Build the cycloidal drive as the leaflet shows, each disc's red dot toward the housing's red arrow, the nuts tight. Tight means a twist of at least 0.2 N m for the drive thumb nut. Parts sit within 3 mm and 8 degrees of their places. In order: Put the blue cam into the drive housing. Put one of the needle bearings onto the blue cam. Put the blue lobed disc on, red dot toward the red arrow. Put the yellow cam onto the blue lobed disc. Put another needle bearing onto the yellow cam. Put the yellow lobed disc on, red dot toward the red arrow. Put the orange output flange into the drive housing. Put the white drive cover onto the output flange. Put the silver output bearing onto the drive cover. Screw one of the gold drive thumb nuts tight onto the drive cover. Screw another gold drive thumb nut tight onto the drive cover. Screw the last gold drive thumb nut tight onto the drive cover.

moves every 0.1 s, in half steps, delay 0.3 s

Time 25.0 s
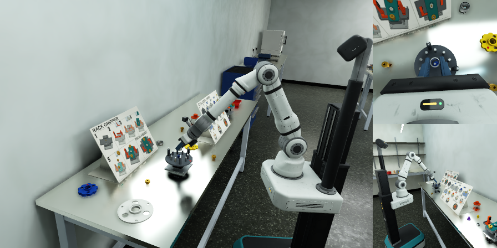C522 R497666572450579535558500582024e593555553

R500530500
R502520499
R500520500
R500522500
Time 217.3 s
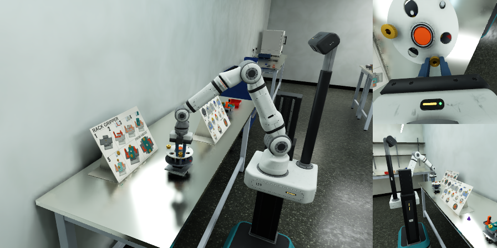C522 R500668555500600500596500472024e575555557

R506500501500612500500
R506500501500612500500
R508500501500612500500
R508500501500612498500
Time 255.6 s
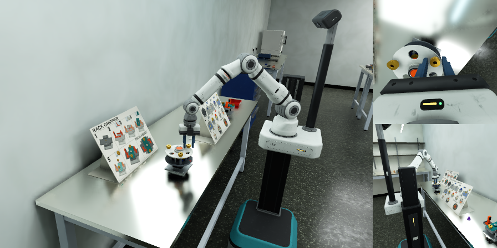C522 R510667581500600500597500522035e580551602

R500500500500388502500
R500498500500396500500
R500498500500434500500
R500500500500476500500
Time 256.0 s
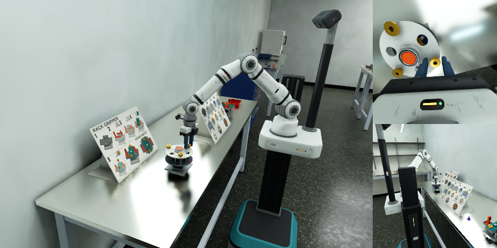C522 R510668581500600500550500586035e580551602

R500500500500496500500
R500500500500500500465
hold
hold
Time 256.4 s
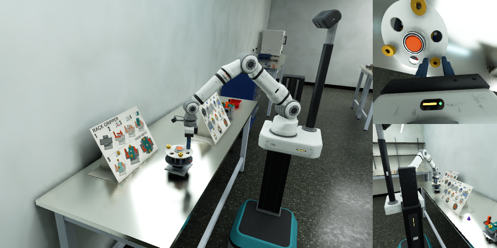C522 R510667581500600499503500600035e580551602

hold
hold
hold
R500500500500508500500
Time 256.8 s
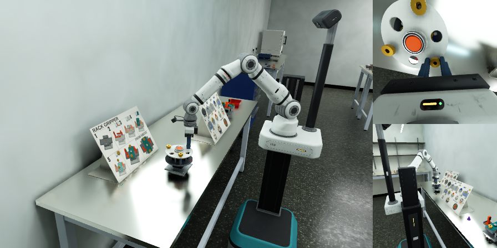C522 R510668581500600500503500600024e580551602

R500500500500546500500
R500500500500586500500
R500500498500608500500
R500500498500612500500
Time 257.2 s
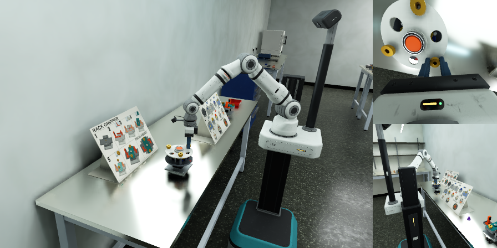C522 R510668581500600500505500600024e580551602

R500500498500612500500
R500500498500612500500
R500500498498612500500
R500500498498612500500
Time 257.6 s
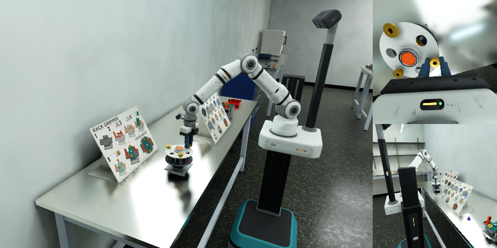C522 R510668581500600500569500572024e580551602

R500500498500612500500
R500500498500612500500
R500500498498612500500
R500500498498612500500
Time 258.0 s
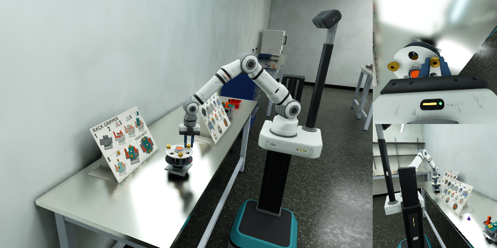C522 R510668581500600500600500499024e580551602

R500500498500612500500
R498500498500610500500
R498500498498610502500
R498500498500612502500
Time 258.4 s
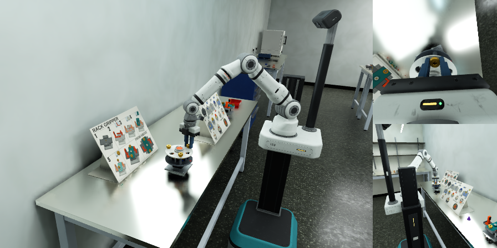C522 R510668581500600500567500426024e580551602

R498500498500612500500
R498500498498612500500
R498500500498612500500
R498500500498612500500
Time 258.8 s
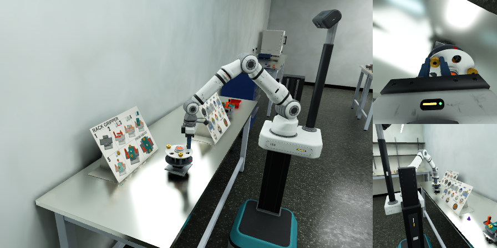C522 R510668581500600500492500400024e580551602

R498500500500612502500
R498500500500612502500
R500500500498612502500
R500500500498612502500
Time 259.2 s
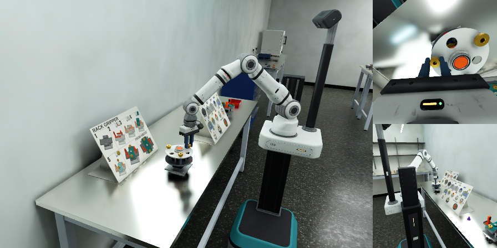C522 R510668581501600500421500438024e580551602

R500500500500612500500
R500500500500612500500
R500500500500612500500
R500500500500604500500
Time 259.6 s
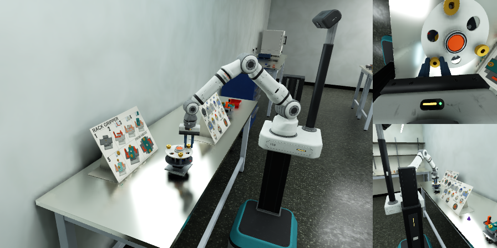C522 R510668581500600500401500516024e580551602

R500500500500566500500
R500500500500526500500
hold
hold
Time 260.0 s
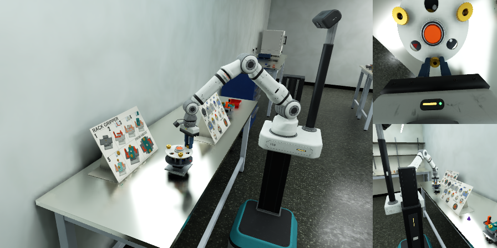C522 R510668581500600500443500582024e580551602

R500500500500500500511
hold
hold
hold
